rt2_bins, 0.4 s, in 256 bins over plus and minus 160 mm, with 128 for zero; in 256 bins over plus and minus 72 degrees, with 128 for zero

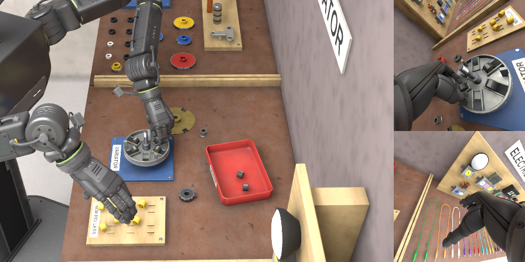R 561 -307 342, 0 0 -100, 100 0 0, 81, tips 13 -10 103, 18 89 104, 3 90 105, -11 90 102, -24 88 86. L 442 134 67, 0 0 -100, -81 58 0, 12, tips 12 -22 104, 13 -57 105, 5 -37 62, -9 -34 55, -18 -33 50. Base. Camera 979 -905 1235, -27 66 -70, 92 39 1

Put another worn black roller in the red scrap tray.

0 128 128 128 128 128 128 0 128 128 128 128 128 128 128 128 128 128 128 128 128 128 128 128 128 127 128 128 128 228 128 126 128 128 131 128 128 128 128 128 128 128 128 128 128 128 128 128
